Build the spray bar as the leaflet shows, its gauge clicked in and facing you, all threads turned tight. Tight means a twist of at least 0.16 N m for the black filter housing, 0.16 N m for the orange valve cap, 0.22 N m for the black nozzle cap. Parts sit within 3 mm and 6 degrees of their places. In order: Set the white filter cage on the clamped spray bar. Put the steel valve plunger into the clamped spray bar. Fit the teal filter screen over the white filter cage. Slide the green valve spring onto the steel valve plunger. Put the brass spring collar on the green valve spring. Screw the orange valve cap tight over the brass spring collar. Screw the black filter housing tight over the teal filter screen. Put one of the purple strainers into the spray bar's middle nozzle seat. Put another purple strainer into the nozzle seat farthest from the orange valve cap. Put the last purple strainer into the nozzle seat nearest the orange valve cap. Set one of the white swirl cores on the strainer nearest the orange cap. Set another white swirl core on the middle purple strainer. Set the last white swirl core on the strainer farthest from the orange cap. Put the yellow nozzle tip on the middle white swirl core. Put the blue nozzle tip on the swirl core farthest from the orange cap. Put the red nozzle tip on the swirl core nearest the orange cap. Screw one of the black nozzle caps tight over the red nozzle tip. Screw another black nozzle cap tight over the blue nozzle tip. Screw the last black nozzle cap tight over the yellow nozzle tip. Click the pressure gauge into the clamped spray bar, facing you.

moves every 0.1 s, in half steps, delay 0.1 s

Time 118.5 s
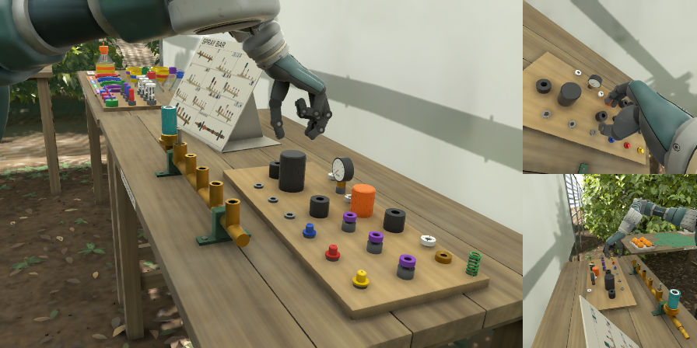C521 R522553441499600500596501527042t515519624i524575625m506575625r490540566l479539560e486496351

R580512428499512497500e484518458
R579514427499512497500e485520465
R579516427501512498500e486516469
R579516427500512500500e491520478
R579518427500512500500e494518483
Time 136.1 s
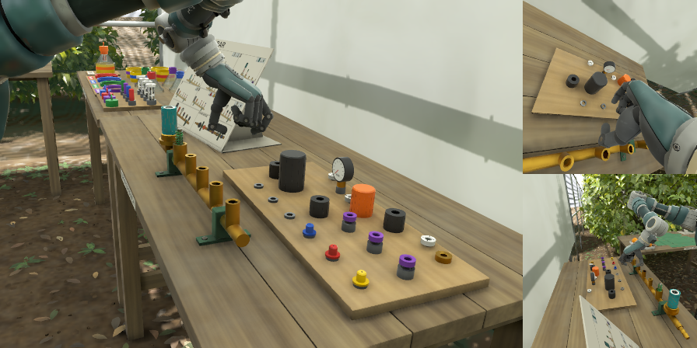C521 R495559457499600500600501498026t516517607i516573608m506544575r490541566l479539560e490486380

R584506435501502498500t500505499e494514414
R585506433t500501499i500497499m500500499
R587508434500502500500t500501500i500499500
R585510433500502500500t500499500i500499500
R584510435t500502499i500497499m500500498r500500499l500500498
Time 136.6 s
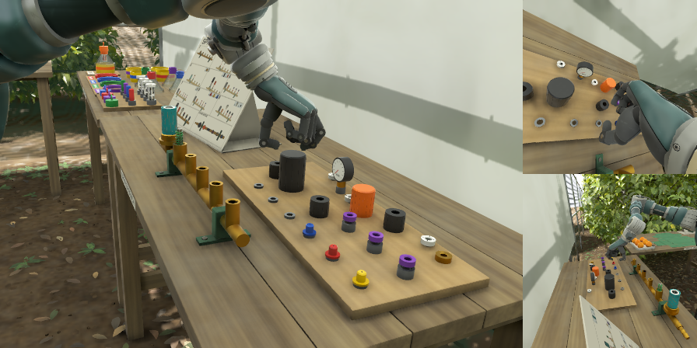C521 R518561440499600500600501497022t516520607i517571608m506544574r490541566l479539560e488491360

R584512435t501501500i500501500m500500501r500500501l500499500
R584514435500502500500t501502500m500500501l500500501e486518456
R585516433r500500501l500500501
R584516435501502498500
R584520435
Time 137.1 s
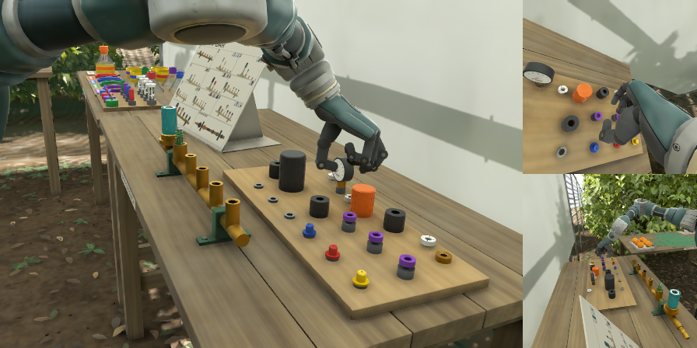C521 R541565423499600501600501496020t517523606i517571608m506544574r490541566l479539560e485497348

R584524435499502497500
R583528437
R581534438501502498500
R576542441
R570552445501502498500
